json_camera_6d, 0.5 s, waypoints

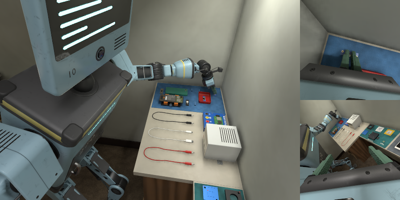R -75 261 363, 43 -5 90, 71 63 -31, 110. L 433 -57 1289, 50 72 49, -13 62 -77, 8. Base. Camera 1567, 0 -79 -61
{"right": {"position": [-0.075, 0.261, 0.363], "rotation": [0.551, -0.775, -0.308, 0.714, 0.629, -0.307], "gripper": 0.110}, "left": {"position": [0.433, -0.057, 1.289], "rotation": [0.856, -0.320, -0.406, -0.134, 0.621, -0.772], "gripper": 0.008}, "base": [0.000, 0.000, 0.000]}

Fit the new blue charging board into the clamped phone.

{"right": {"position": [-0.075, 0.261, 0.363], "rotation": [0.551, -0.775, -0.308, 0.714, 0.629, -0.307], "gripper": 0.110}, "left": {"position": [0.387, -0.089, 1.249], "rotation": [0.855, -0.317, -0.411, -0.140, 0.621, -0.771], "gripper": 0.000}, "base": [0.000, 0.000, 0.000]}
